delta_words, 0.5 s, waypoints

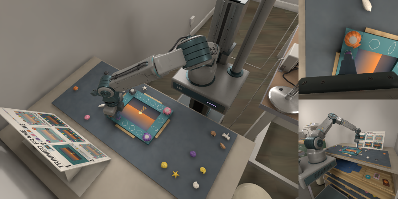R -189 805 478, 0 100 -1, 30 1 96, 0. Base. Camera 864, -3 82 58, 100 4 0

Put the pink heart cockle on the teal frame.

R left 34 up 31 away 4 ccw 8 open 35 B500500500
